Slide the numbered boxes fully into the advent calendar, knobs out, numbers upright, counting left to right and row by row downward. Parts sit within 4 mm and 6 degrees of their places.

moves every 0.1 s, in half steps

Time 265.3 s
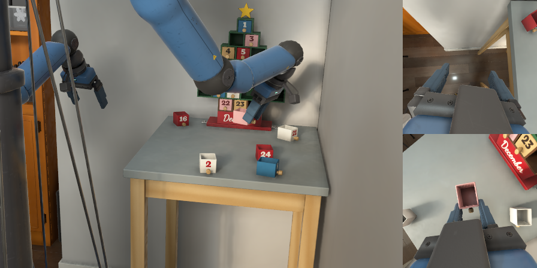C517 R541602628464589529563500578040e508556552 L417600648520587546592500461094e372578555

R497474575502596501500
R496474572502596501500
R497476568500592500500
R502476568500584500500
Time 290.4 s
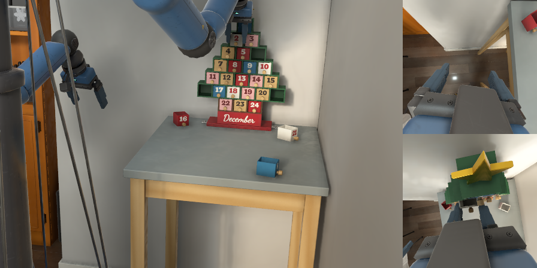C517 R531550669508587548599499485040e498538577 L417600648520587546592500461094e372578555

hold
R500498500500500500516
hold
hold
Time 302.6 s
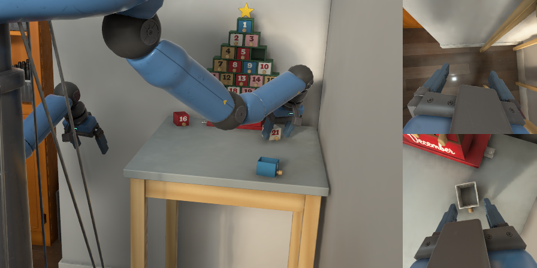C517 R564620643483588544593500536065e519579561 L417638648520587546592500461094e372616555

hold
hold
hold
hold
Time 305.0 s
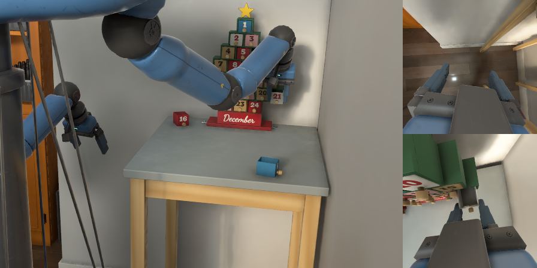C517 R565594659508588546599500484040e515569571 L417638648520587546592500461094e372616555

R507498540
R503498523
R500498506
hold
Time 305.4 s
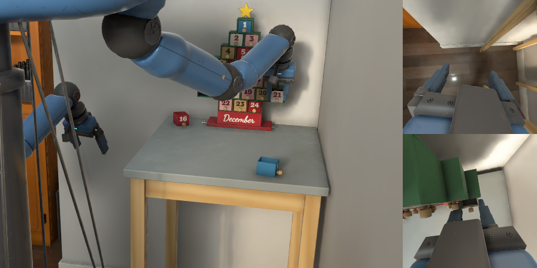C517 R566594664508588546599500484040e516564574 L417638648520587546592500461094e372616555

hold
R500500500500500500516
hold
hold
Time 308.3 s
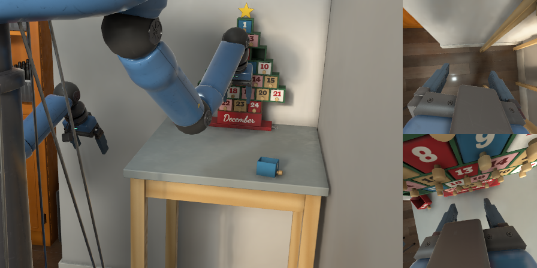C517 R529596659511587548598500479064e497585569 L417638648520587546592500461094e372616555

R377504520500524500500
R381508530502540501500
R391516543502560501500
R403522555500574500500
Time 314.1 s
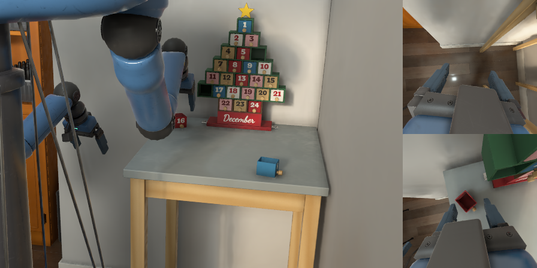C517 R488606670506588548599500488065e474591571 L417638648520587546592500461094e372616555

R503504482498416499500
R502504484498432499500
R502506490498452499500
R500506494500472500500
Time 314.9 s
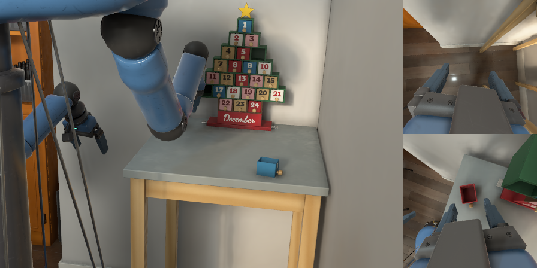C517 R489609667484588544594500535065e482590570 L417638648520587546592500461094e372616555

R494560508
R495556507
R498534506
R499516502
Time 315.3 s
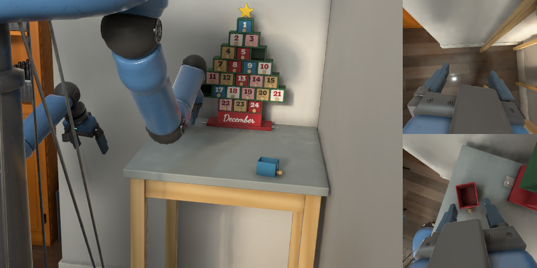C517 R488619668484589544594500535065e481592568 L417638648520587546592500461094e372616555

R500504500
hold
hold
R498500499500500500470
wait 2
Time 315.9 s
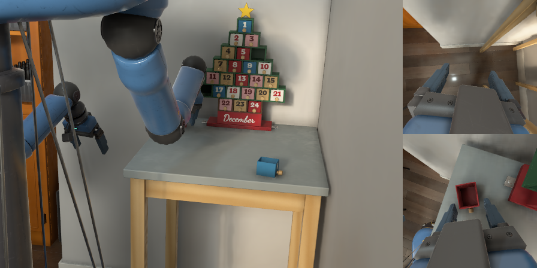C517 R488620668484588544594500535065e481592568 L417638648520587546592500461094e372616555

hold
hold
hold
hold
hold
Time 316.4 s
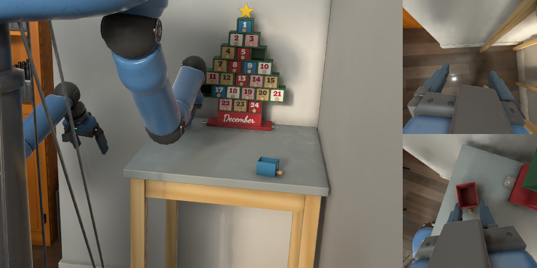C517 R488620668484588544594500535040e481592568 L417638648520587546592500461094e372616555

R500494500
R502466501
R506434496499506502500
R526416480499524502500
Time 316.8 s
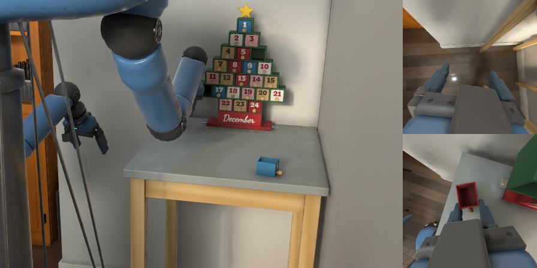C517 R489610667485588544595500531040e481591570 L417638648520587546592500461094e372616555

R547412465500544500500
R561424458500556500500
R566442462500560500500
R551466487500544500500
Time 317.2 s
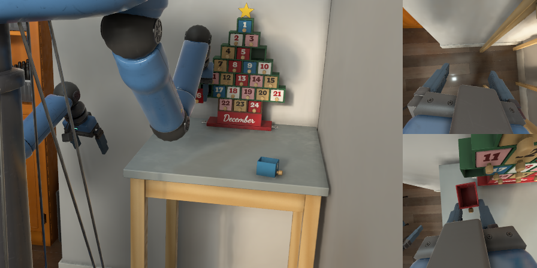C517 R502595660504588547600501491040e483590570 L417638648520587546592500461094e372616555

R531482513498524499500
R515494515498510499500
hold
hold
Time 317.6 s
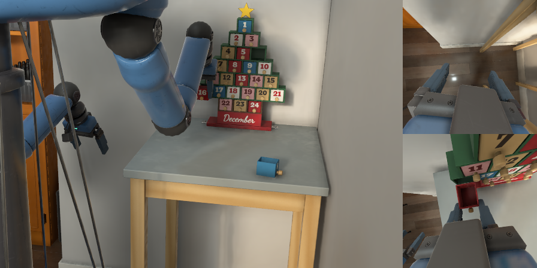C517 R505594662507589546599500484040e484588572 L417638648520587546592500461094e372616555

hold
hold
R501500509
R501500518
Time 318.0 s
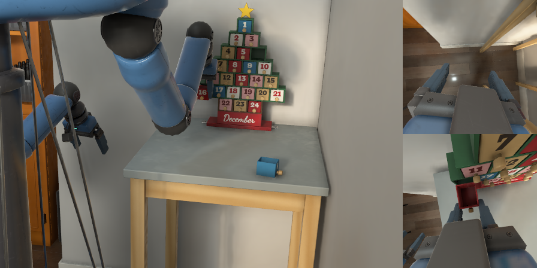C517 R505594663507589546599500484040e484587572 L417638648520587546592500461094e372616555

R503500525
R506500533
R508500538
R506498537
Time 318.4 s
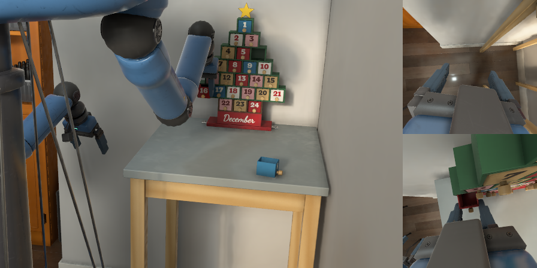C517 R506594671507589546599500484040e485582576 L417638648520587546592500461094e372616555

R503498523
hold
R500498500
hold
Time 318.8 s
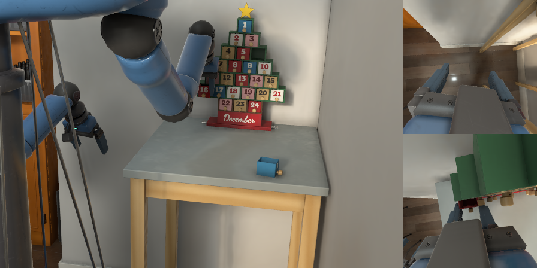C517 R507594673507589546599500484040e485580578 L417638648520587546592500461094e372616555

hold
hold
R500500500500500500516
hold
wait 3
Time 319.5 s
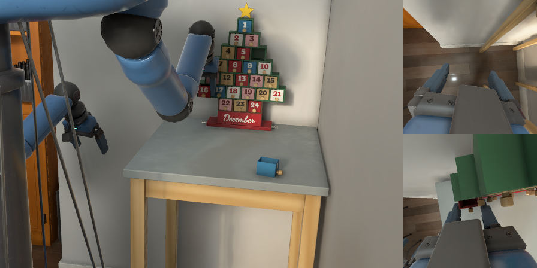C517 R507594673507589546599500484054e485580578 L417638648520587546592500461094e372616555

hold
R498500488
R494504467
R503510456
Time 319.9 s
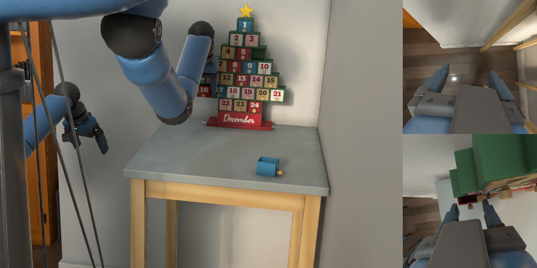C517 R506594670507589546599500484056e485583576 L417638648520587546592500461094e372616555

R524514458
R536514472
R535510493
R525504513
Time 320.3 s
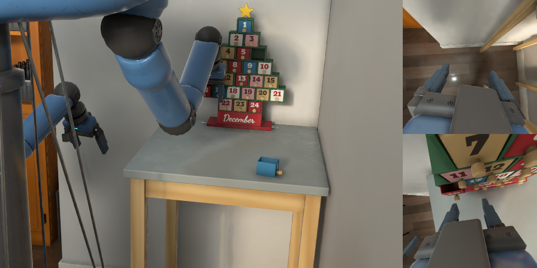C517 R513597664507588546599500484056e488587572 L417638648520587546592500461094e372616555

R513500525
R504498526
R502498520
hold
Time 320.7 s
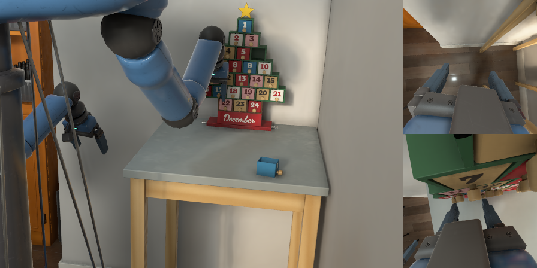C517 R514597669507589546599500485056e489583575 L417638648520587546592500461094e372616555

R500498504
hold
hold
R503498471501502498508
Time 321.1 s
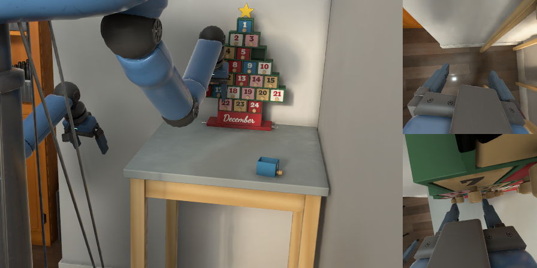C517 R514597669507589546599500485056e489583575 L417638648520587546592500461094e372616555

R510496435503504499500
R524504406502506501500
R536508389500506500500
R541510383500506500500
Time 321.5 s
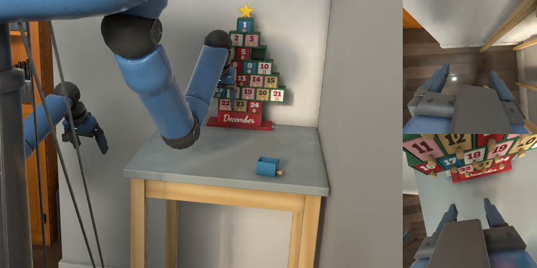C517 R521598647509588547598500481064e490594564 L417638648520587546592500461094e372616555

R541510383500508500500
R539512386500508500500
R536512398500506500500
R528510423500504500500
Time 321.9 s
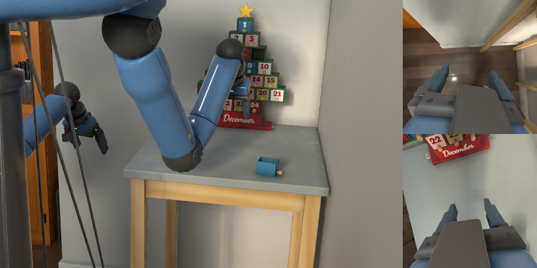C517 R530600624512587547597500475064e492603549 L417638648520587546592500461094e372616555

R517510449
R508508475
hold
hold
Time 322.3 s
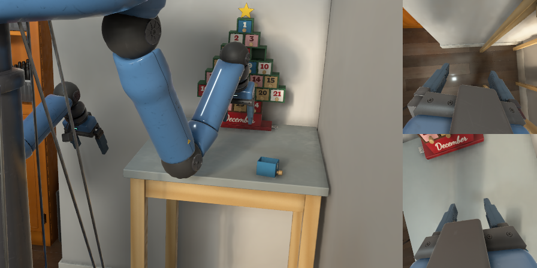C517 R531601620512588547597500475064e492605544 L417638648520587546592500461094e372616555

R499498497500502500500 L500498500
R499490497e498492499 L500490500e500490500
R500474500e500474500 L500474500e500474500
R500458500e501460503 L500458500e500462500
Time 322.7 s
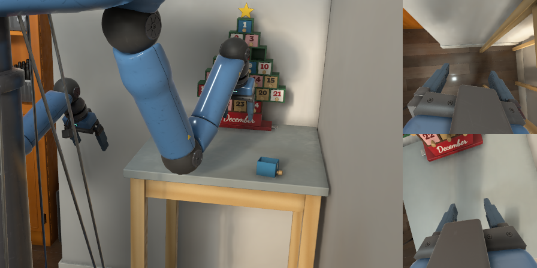C517 R531597620512587547597500474064e492603544 L417634648520587546592500461094e372613555

R500450500e503456503 L500450500e501458503
R500450500e503456503 L500450500e501458503
R500456500e502458501 L500456500e500460500
R500460500e500460500 L498460499e500460500
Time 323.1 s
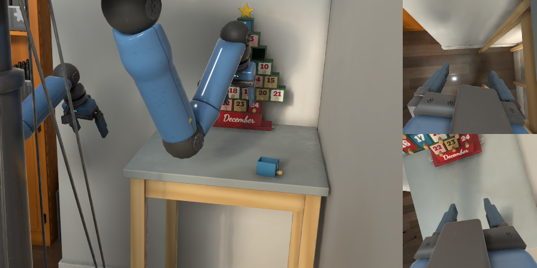C517 R531587620512588547597500474064e493593545 L417623648520587546592500461094e372604556

R500464500e499462497 L499464497e499462497
R500476500e496468494 L501476498e498464495
hold
hold
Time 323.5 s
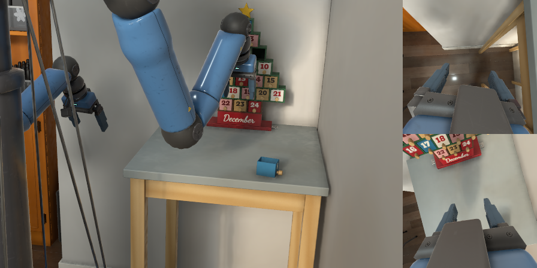C517 R531583620512587547597500474064e492587544 L417619648520587546592500461094e372597555

hold
hold
hold
R509510467
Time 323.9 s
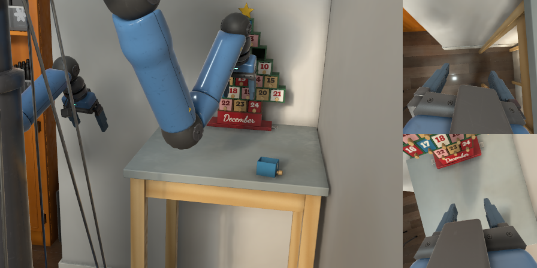C517 R532583619512587547597500475064e492587544 L417619648520587546592500461094e372597555

R520526432500502500500
R528540408502506501500
R535546391503506499500
R537548385501506498500
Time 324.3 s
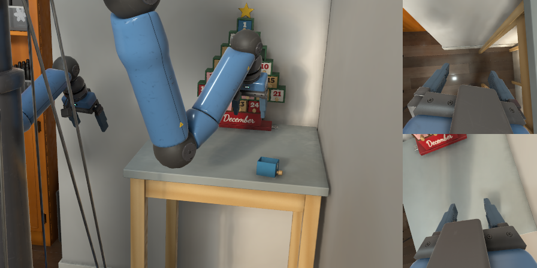C517 R539592597514587547596500471064e488593529 L417619648520587546592500461094e372597555

R537548385500506500500
R536548389500506500500
R532546398501506498500
R524538423
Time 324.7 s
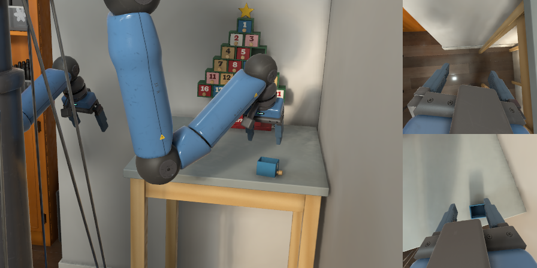C517 R547603574517586548594500467064e480597515 L417619648520587546592500461094e372597555

R515526450500504500500
R508514475
hold
hold
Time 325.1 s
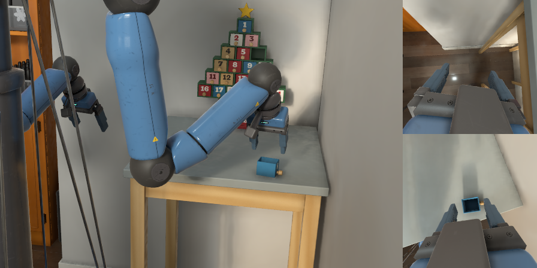C517 R548605569517586548594500466064e477598512 L417619648520587546592500461094e372597555

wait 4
R500498500
hold
hold
hold
R500532500
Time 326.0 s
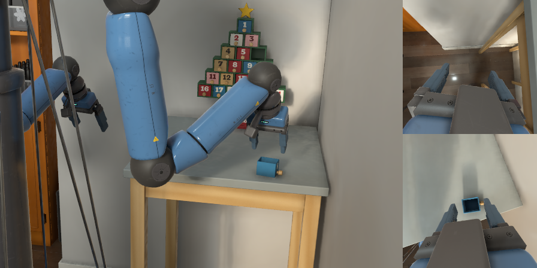C517 R548605569517586547594500466064e478598512 L417619648520587546592500461094e372597555

R500560500
R500554500
R500536500498500499500
R500518500
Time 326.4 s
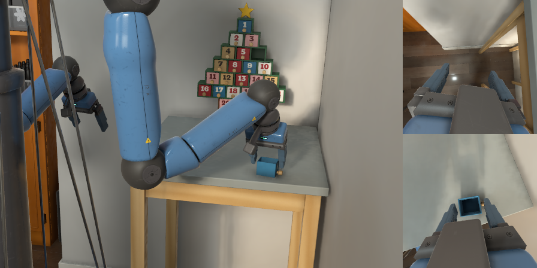C517 R548616570517587547594500466064e473598510 L417619648520587546592500461094e372597555

hold
hold
R500498500500500500480
hold
hold
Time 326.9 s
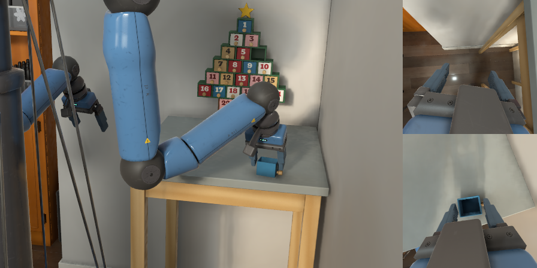C517 R548617570517587547594500466055e473598510 L417619648520587546592500461094e372597555

hold
hold
hold
R500496500
R500482506502506501500
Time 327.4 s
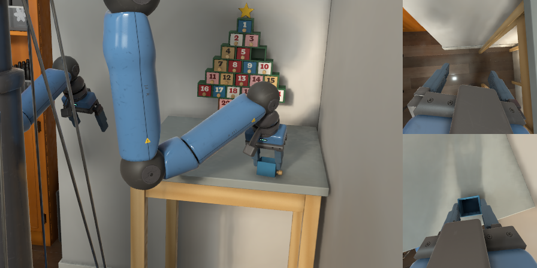C517 R548617570517587547594500466049e473598510 L417619648520587546592500461094e372597555

R501470518502516501500
R503478549500538500500
R505492580500564500500
R505498596500578500500
